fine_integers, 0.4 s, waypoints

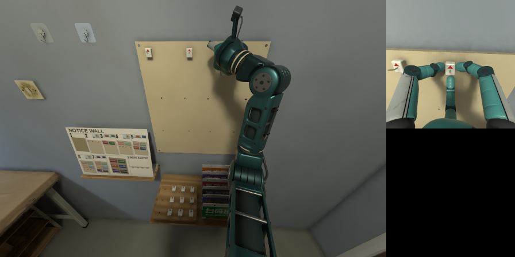R 176 604 708, 6 100 4, 88 -3 -48, 27, tips 0 -22 151, 18 10 151, -19 11 151. Base. Head 86 33. Camera 36 89 734, 6 84 -54, 100 -7 0
17583,60416,70829,-14032,-7769,-8910,2668,0,-2225,15063,1804,1042,15130,-1891,1092,15067,0,0,0,15010,5761

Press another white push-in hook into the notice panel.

17340,58261,70811,-14033,-7770,-8909,3520,0,-2526,15162,2269,1279,15229,-2304,1257,15179,0,0,0,15004,5762
